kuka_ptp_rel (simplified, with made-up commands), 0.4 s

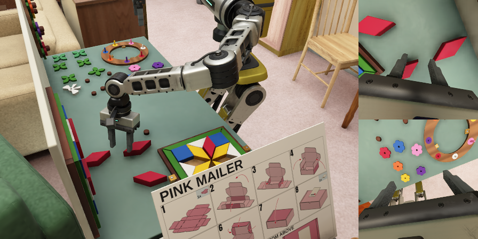R joints 101 51 -81 120 -75 102 -109, 359 -180 251, 0 0 -100, 0 -100 0, 110. L joints 87 54 -101 79 -101 75 -97, 523 386 68, 11 16 -98, 82 -58 -1, 49. Torso joints 401. Base. Camera 516 1053 731, -20 -73 -65, -96 26 0

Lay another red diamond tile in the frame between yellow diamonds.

R: PTP_REL {A1 0.04, A2 -0.03, A3 0.02, A4 0.06, A5 0.03, A6 0.02, A7 0.10}
L: PTP_REL {A1 -2.95, A2 -14.61, A3 2.05, A4 -23.66, A5 1.70, A6 -5.04, A7 -20.74}
